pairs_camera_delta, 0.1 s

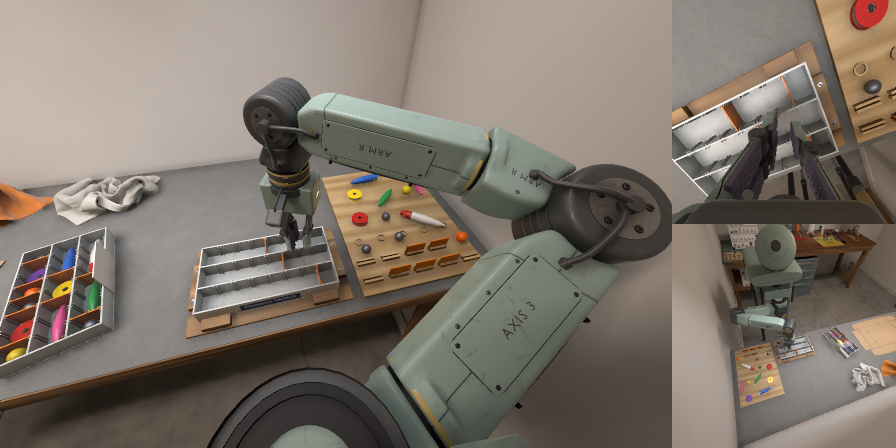R -72 29 501, 0 69 72, 98 14 -13, 16. Base. Head -14 46. Camera 1262, 0 -69 -72

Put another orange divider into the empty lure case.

position x=+52 y=+7 z=-7 rotation rx=-0.5 ry=+11.8 rz=+12.3 | base forward=+0 left=+0 turn_left=+0.0 | head pan=+0.1 tilt=+0.0
